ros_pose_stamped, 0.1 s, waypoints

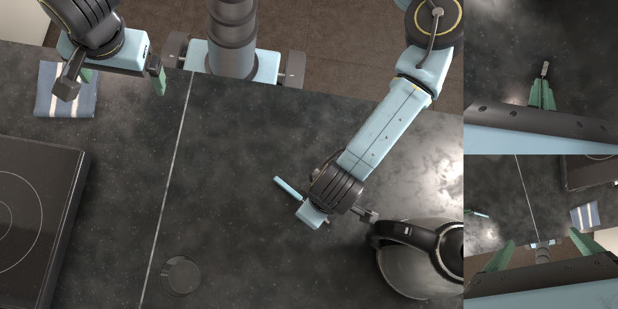R 478 -91 301, 0 0 -100, 0 -100 0, 110. L 569 276 17, 0 0 -100, 86 -50 0, 2. Camera 748 129 916, -28 -5 -96, -18 98 0
right_pose: {position: {x: 0.4778, y: -0.0914, z: 0.3007}, orientation: {x: -1.000, y: 0.001, z: 0.000, w: 0.000}}
right_gripper: {position: 0.1100}
left_pose: {position: {x: 0.5694, y: 0.2761, z: 0.0171}, orientation: {x: -0.867, y: -0.498, z: 0.001, w: 0.002}}
left_gripper: {position: 0.0024}

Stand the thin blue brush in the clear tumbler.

right_pose: {position: {x: 0.4776, y: -0.0916, z: 0.3009}, orientation: {x: -1.000, y: 0.001, z: 0.000, w: 0.000}}
left_pose: {position: {x: 0.5715, y: 0.2724, z: 0.0461}, orientation: {x: -0.886, y: -0.463, z: -0.022, w: -0.011}}
left_gripper: {position: 0.0000}
